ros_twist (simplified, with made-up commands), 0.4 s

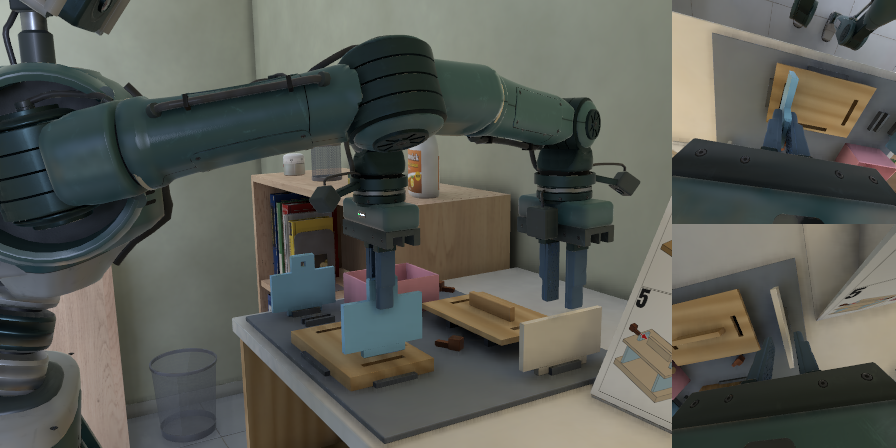R 616 -197 106, 1 0 -100, 16 -99 0, 28. L 404 -126 110, -1 0 -100, -14 99 0, 8. Base. Camera 122 -857 347, 29 94 -18, 95 -30 -4

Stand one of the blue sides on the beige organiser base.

right_twist: {linear: {x: 0.001, y: 0.001, z: -0.007}, angular: {x: 0.00, y: 0.00, z: -0.02}}
right_gripper: {position: 0.028}
left_twist: {linear: {x: 0.000, y: -0.003, z: -0.004}, angular: {x: 0.01, y: 0.01, z: 0.00}}
left_gripper: {position: 0.000}
cmd_vel: {linear: {x: 0.000, y: 0.000}, angular: {z: 0.000}}
